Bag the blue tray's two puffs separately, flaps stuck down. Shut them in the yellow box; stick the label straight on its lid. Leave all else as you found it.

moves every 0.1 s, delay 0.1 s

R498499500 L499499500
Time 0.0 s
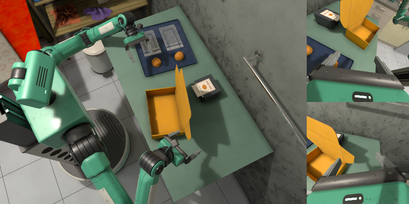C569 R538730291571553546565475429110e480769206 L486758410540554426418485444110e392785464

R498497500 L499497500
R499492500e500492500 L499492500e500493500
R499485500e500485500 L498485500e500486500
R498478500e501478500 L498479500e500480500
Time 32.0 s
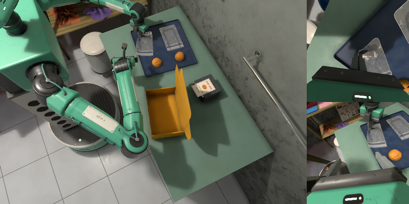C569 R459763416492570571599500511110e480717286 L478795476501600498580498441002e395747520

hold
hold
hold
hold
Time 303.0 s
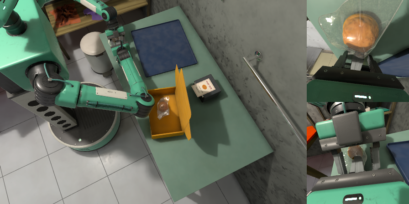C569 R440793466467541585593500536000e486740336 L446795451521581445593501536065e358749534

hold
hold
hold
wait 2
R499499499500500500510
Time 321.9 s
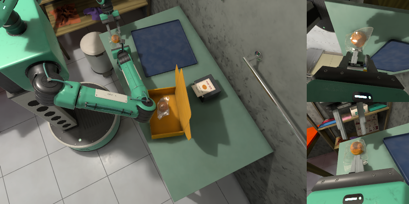C569 R442790457468544584594507532000e488735328 L440779468520582447593501536047e348736542

R500496496495505511500 L495500516497500499500
R499496497496506511500 L496501515497500499489
R499496497495507512500 L496502513497500499500
R499497496494507514510 L496503511497500499495
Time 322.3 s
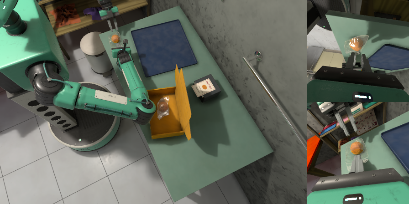C569 R443789456468544584594524523000e488735326 L438779475521579443593501536022e341734543

R500496497494508515506 L497506509497500499500
R499497497494509515500 L498509507497500499497
R499497497494509515500 L499510504498500499500
R499496498494508515506 L500511502498499499500
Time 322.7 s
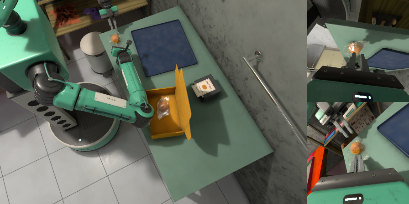C569 R443788455468545583588546509002e486739323 L437783479523576439593501536014e337733543

R498496499494508515500 L500509501498500499500
R498497499494508516503e496508497 L499507501499500499500
R498497499494509516500 L499504500
R499497499494509515503e495508497 L499501499500500500497
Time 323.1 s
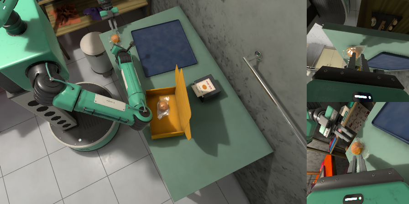C569 R443786455468546583573567492008e483745321 L437787480524575438593501536014e336735542

R498497499494509515500 L500499499500500500497
R498497500494509516500
R497498500494509516500
R498497501495508515505
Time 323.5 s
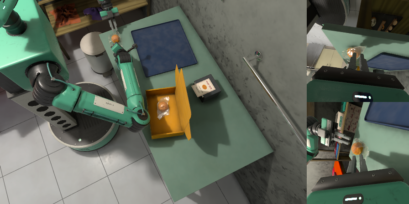C569 R442786455468546583554581476011e480749319 L437787480524574438593501536011e336735542

R498497501495508515500
R498498501495508514500e496507501
R498498501495507513500
R498498502495506511504
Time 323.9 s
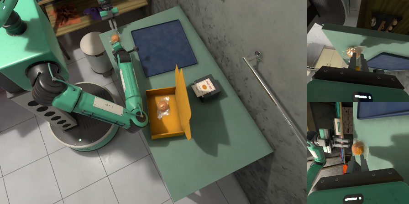C569 R441785456468545583536587466016e478752319 L437787479524574438593501536011e336735542

R497498504496506511500
R496499506496506510500
R496500506497504507500
R496500506499502503500
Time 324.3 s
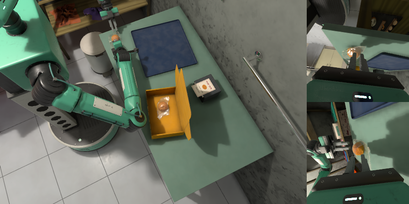C569 R440785458467546583518589458020e475756322 L437787480524574438593501536011e336735542

R498499504500501501500
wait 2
R499499498
hold
R498499500 L499501499
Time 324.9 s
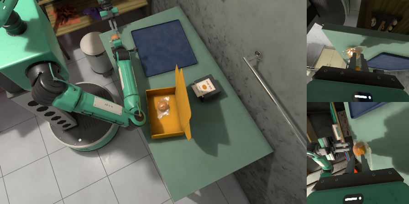C569 R440785459468546583516589457020e475757323 L437787480524574438593501536011e336735542

R498500503500500500497 L499503499499500499500
R497500505 L500504499
R496500506 L500503499499500500500
R496500507
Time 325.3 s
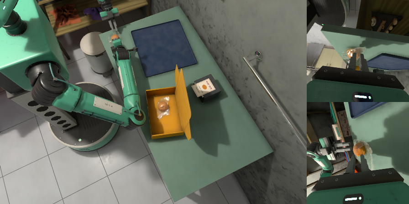C569 R439785461468546583516589457017e474758324 L437788480524574437593500536011e336735542

R496500506500500500495 L499500499
R497500504
R498499502501500500497
R499499501
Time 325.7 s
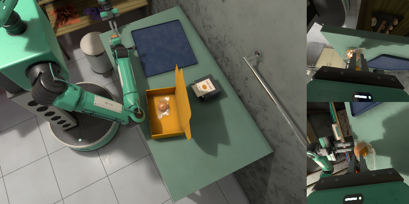C569 R438786464468546583516589457008e474760327 L437789480524573436593501536011e336736542

R499499500500500500497
hold
R500499499500500500497
hold
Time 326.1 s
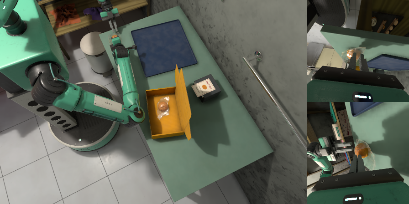C569 R438786464468546583516589457002e474760328 L437789480524573436593501536011e336736542

hold
R499499498500500500505
hold
hold
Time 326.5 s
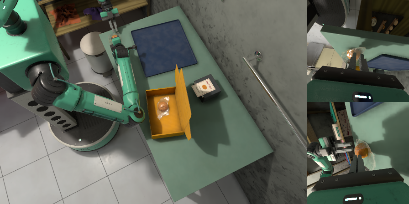C569 R438786464468546583516589457002e474760327 L437789480524573436593501536011e336736542

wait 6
L500502498
L500505498e503501500
Re503497501 L499508498e502501500
R500498499 L499509499
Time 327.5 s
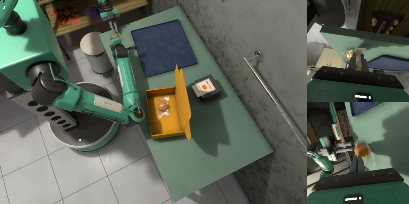C569 R438786464467546583516589457002e474760327 L437790479524573436593501536011e336736542

L500508499
L500507499
L499505499
L499504499
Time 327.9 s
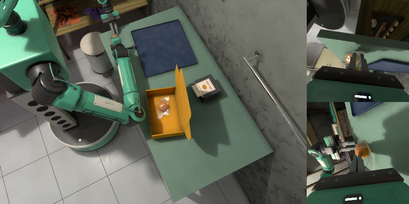C569 R438785464467546583516589457002e474759327 L437794479524573436593501536011e336737542

hold
hold
L500501499500500500500
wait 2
R500497499
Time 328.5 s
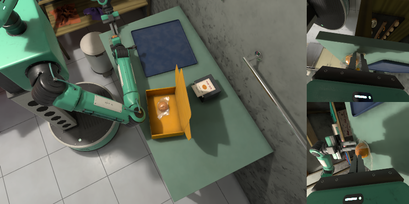C569 R438785464467546583516589457002e474759328 L437794479524573436593500536011e336737541

R500495499
R501492498 L499501499
R501490498
R501490498
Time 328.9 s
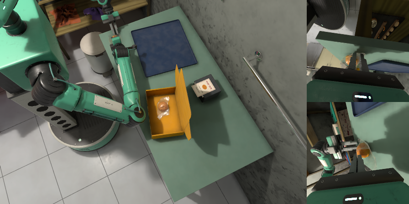C569 R438783464467546583516589457002e475758327 L437794479525573436593500536011e336737541

R502490498
R503490498
R502490497
R502492496
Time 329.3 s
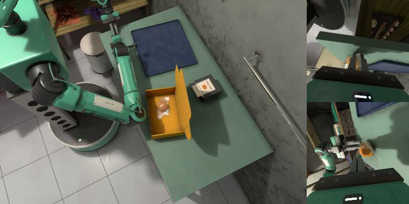C569 R439780464468546583516589457002e476757327 L437795479524573436593501536011e336737541

R502493496
R502493497
R501494498
R501497498
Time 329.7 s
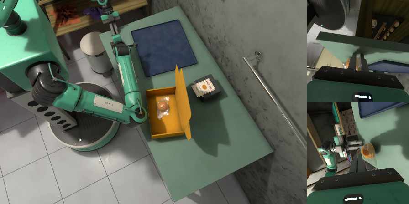C569 R440777463467546583516589457002e476756326 L437795479524573436593501536011e336737541

hold
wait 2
L500499499
L500496501
L499492503499499500503
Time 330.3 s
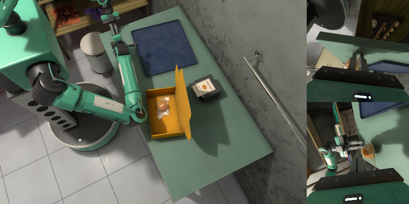C569 R440777462467546583516589457002e477756326 L437795479524573436593501536011e336737541

L498488504497496503500
L498489503496493507500
L498492502495491509500
L498495501494490510500
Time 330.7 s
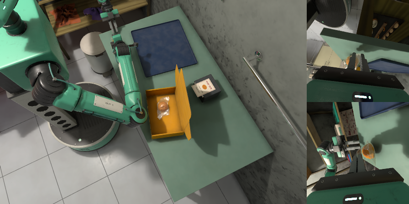C569 R440777462467546583516589457002e477756326 L437791481524572435590509542014e335735542

L498497500494490509500
L499498500496491508500
L499498499496492508500
L499498499495492508503
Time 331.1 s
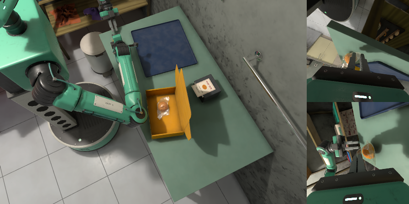C569 R440777462467546583516589457002e477756326 L436790482524570433581523553014e334735542

L499498500495491509500
L499498500495490510500
L498498500495490510500
L498499499494490511500
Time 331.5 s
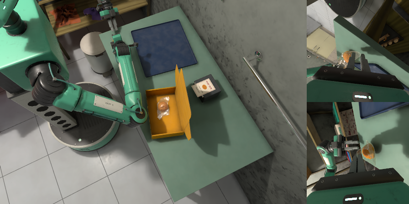C569 R440777462467546583516589457002e477756326 L436789482524568431571536560017e334734542

L499498499494489511500
L499498500494488512503
L499498500494487512500
L499499500493487513500
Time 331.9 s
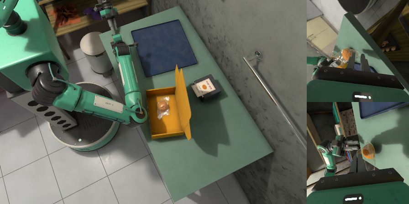C569 R440777462467546583516589457002e477756326 L435789482524566429553552566020e334734542

L498499500493487513500e500497501
L498498500493487513500
L499497499493488512500
L499498499493488512504
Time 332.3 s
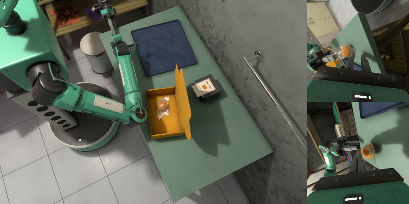C569 R440777462467546583516589457002e477755326 L435789483525564427529567568020e333733543

L499499500493487513500
L499499500493487513500
L499498500494487513500
L499498500494488512500
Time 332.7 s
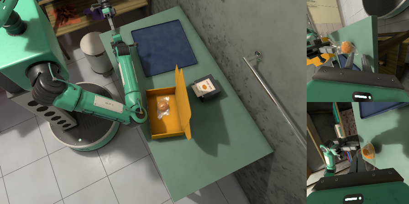C569 R440777462467546583516589457002e477755326 L435789483527561425499578563024e331732543

L499498500494489510500
L499499499495492508503
L500499499498495505500
L500498499
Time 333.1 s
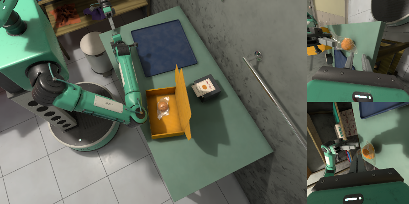C569 R440777462467546583516589457002e477755326 L435788483529559425479581555027e331731543

L500498499500500500500
hold
hold
hold
